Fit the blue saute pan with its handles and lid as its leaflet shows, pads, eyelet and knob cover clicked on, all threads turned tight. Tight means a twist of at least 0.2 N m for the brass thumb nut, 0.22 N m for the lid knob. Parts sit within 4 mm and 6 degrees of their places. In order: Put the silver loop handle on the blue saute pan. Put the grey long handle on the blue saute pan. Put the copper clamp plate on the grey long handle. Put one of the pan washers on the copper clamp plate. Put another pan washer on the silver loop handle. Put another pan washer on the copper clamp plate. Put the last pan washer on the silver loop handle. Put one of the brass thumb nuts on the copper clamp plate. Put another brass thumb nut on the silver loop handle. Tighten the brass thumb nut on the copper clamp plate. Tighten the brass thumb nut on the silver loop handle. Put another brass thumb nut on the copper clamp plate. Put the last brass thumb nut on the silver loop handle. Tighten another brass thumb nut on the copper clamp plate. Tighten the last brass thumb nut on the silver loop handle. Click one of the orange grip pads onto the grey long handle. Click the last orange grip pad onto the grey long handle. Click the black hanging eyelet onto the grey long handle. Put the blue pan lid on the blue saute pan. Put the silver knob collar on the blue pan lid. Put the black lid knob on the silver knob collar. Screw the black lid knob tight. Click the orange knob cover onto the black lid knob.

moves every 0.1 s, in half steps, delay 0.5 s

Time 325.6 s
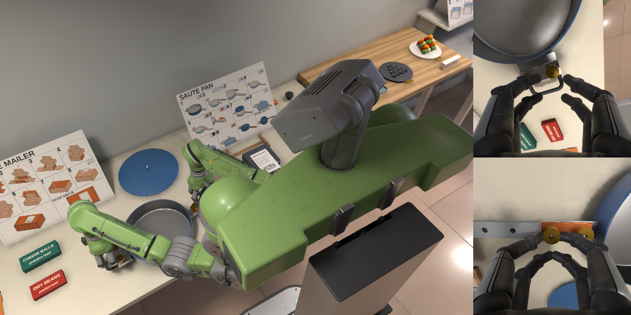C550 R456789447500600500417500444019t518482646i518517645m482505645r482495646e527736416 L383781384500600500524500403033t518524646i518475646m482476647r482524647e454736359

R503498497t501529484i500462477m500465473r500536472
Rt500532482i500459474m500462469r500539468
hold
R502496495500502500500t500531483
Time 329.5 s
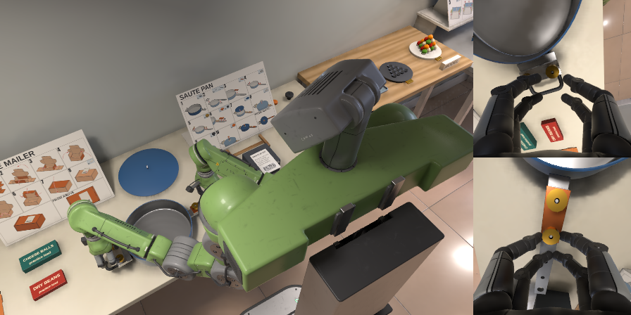C550 R463789446501600500430500571023t518479646i518519646m482507646r482493646e532741415 L383781384500600500524500403033t518524646i518475646m482476647r482524647e454736359

R502498501500494500500t500502500i500498500
R499498502500470500500t500504500
R496496505499444502500t500503500i500498500
R494498504499432502500
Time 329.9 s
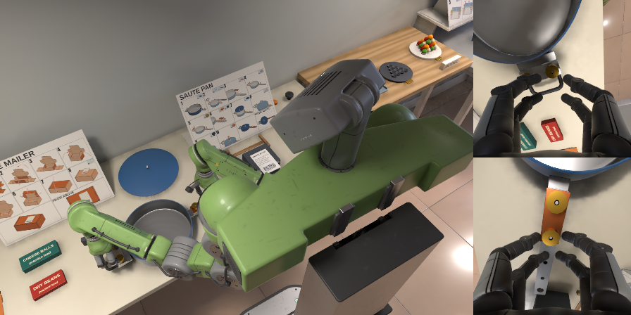C550 R462789446500600500429500571035t518474646i518525646m482516646r482484646e532741415 L383781384500600500524500403033t518524646i518475646m482476647r482524647e454736359

R491498505500428500500
R492498503502428501500
R491498500500428500500
R492498499500428500500
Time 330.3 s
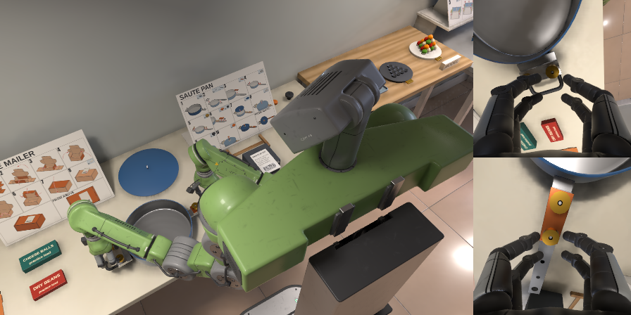C550 R462789447500600500420500560034t518475646i518525646m482523646r482477647e531740415 L383781384500600500524500403033t518524646i518475646m482476647r482524647e454736359

R490498498500428500500
R491498496500430500500
R492498494499430502500
R494498493499428502500
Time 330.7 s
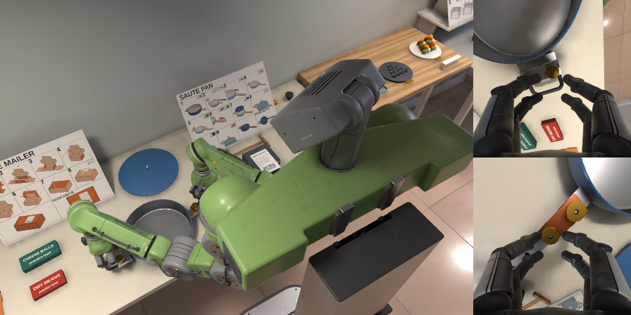C550 R460789448500600500401500512032t518476647i518524647m482523647r482477647e530738416 L383781384500600500524500403033t518524646i518475646m482476647r482524647e454736359

R495500491500432500500
R499500493502458501500i500502501
R502500496502484501500i500503501
Ri500504501
